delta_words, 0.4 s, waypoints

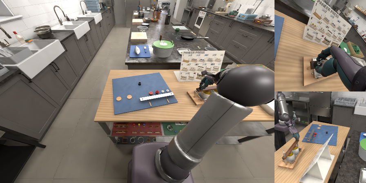R 507 505 506, -4 100 4, 38 -2 92, 19, tips 14 28 124, 25 61 126, 6 62 126, -10 43 56, -22 42 51. Base. Head 0 48. Camera 1511, 0 74 67, 100 0 0

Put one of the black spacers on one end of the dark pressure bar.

R right 1 down 4 tipaway 0 open 3t500497500i500502500m500502500r500500500l501499501 B500500500
